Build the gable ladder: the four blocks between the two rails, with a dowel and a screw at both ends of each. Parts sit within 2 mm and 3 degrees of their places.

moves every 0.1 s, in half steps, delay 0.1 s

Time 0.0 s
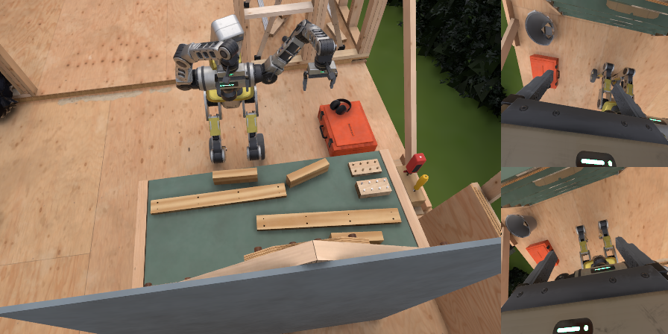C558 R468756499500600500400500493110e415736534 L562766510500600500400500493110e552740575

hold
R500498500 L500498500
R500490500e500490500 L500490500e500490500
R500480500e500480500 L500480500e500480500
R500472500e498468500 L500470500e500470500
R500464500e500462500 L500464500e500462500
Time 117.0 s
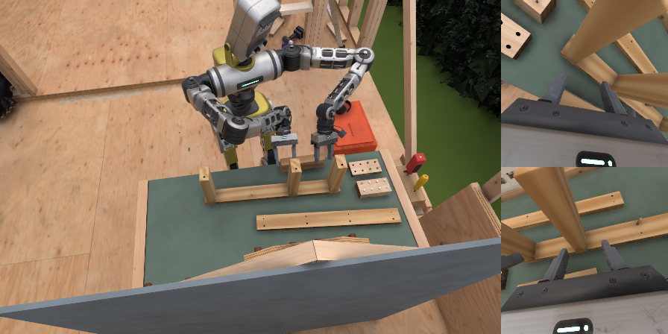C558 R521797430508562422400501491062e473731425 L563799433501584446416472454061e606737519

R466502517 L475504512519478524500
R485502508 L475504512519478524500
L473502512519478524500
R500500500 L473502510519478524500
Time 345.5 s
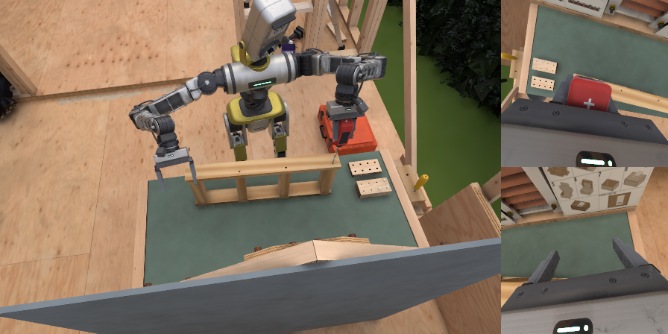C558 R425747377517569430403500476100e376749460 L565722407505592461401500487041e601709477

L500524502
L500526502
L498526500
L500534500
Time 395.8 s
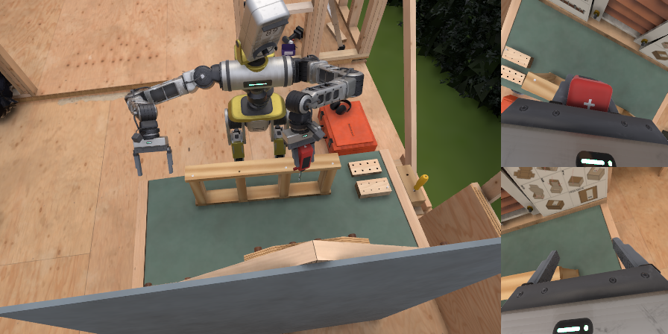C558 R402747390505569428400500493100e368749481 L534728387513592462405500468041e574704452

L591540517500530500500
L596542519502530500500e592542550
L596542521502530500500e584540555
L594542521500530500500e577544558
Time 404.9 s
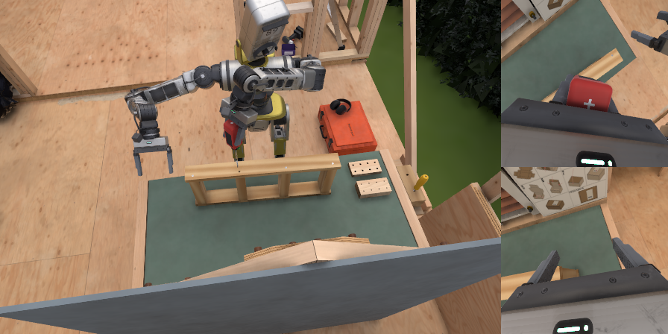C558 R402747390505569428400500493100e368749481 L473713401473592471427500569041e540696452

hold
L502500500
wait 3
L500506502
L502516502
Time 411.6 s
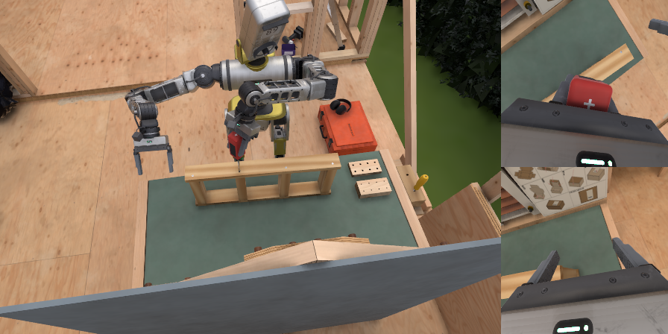C558 R402746391505569428400500493100e368749481 L474729402472591468426501567041e551702447

L495548495
hold
L495548495
hold
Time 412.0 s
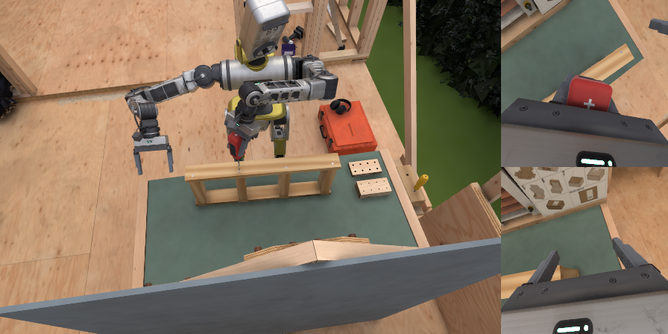C558 R402746391505569428400500493100e368749481 L474730402472591468426501567041e551703447

hold
L495548495
hold
L495548497
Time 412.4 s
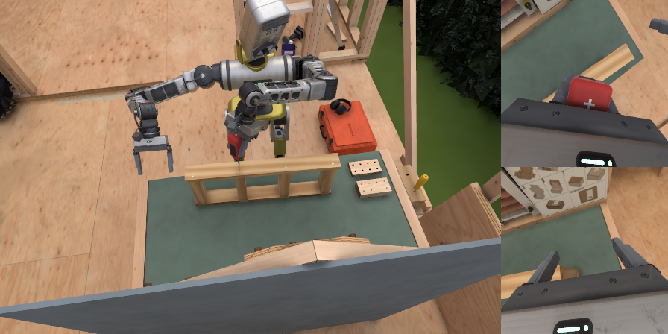C558 R402746391505569428400500493100e368749481 L474730402472591468426501567041e551703447

hold
L495548495
L495548495
hold
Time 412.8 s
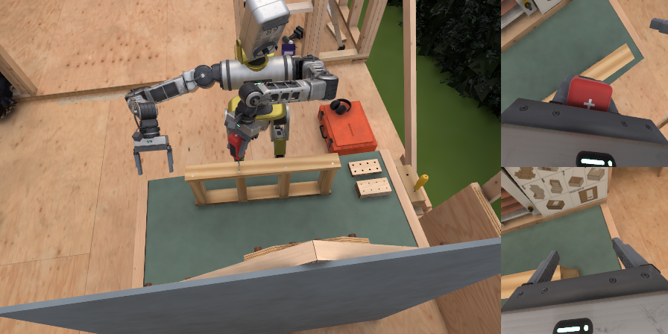C558 R402746391505569428400500493100e368749481 L474730402472591468426500567041e552703447

L493548495
hold
L495548495
hold
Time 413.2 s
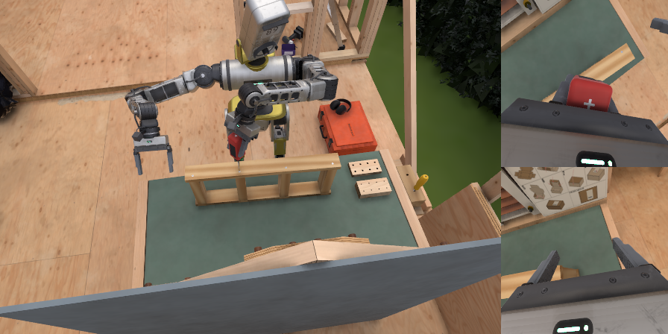C558 R402746391505569428400500493100e368749481 L474731402472591468426501567041e551703447

hold
hold
hold
hold
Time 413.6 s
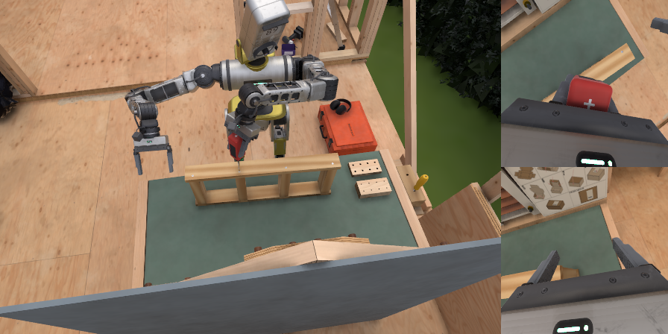C558 R402746391505569428400500493100e368749481 L474731401472591468425500567041e552703447

hold
hold
hold
hold
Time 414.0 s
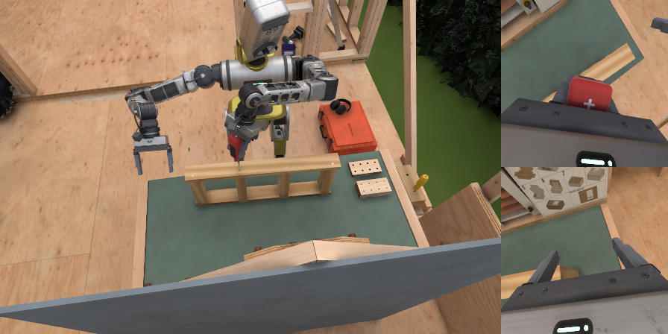C558 R402746391505569428400500493100e368749481 L474731401472591468425500567041e552703447

hold
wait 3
L495544497
hold
hold
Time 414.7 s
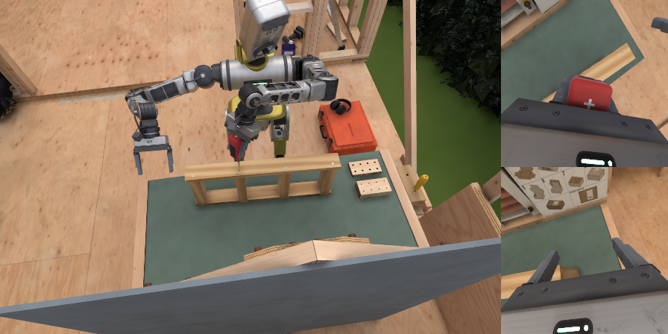C558 R402746391505569428400500493100e368749481 L474731401472591468425500567041e552703447

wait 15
L495532497
L495518497
L495492497
L498468500
L513460506500500498500
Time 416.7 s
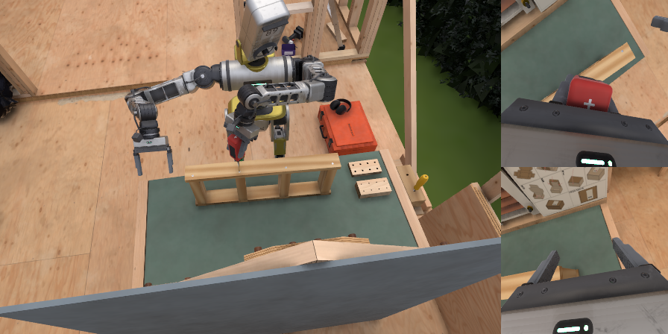C558 R402747390505569428400500493100e368749481 L474731401473592470427500568041e550703447

L532472516496496499500e530478514
L560488524492494497500e567482517
L583498531489492495500e592488521
L598500537487490496500e601490528
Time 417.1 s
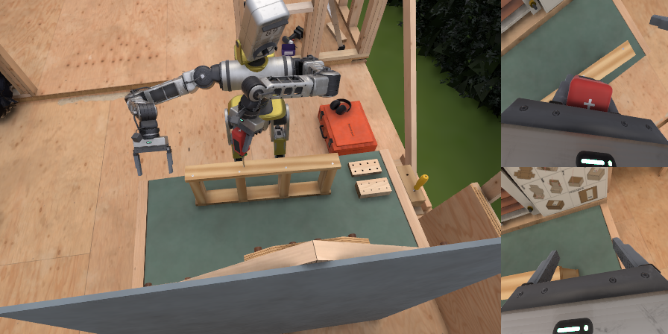C558 R402747390505569428400500493100e368749481 L480725404475591467426503567041e556700450

L603500540487488494500
L603500540487488494500
L603500540487490494500
L605500540485490494500
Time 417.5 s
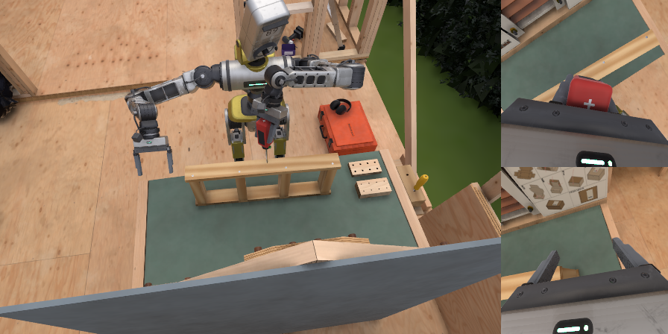C558 R402747390505569428400500493100e368749481 L501726412481588457421512560041e577699457

L605500542485488494500e587512560
L605500542487488494500e582514565
L605498542487490494500e578524568
L605498540487490494500e574532568
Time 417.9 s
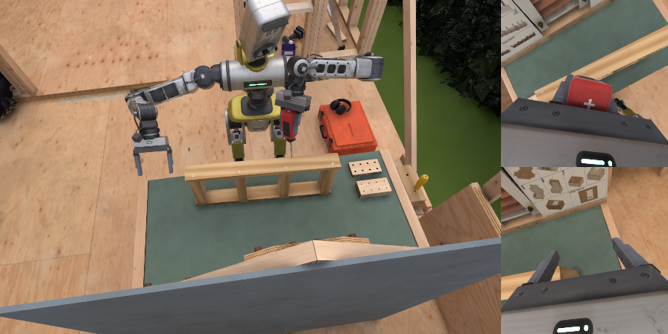C558 R402747390505569428400500493100e368749481 L523726420488583446417522551041e596702469

L605500540487488494500e571540573
L605498540487488494500e565546576
L605498542485490494500e560554582
L605498542485490494500e552560586
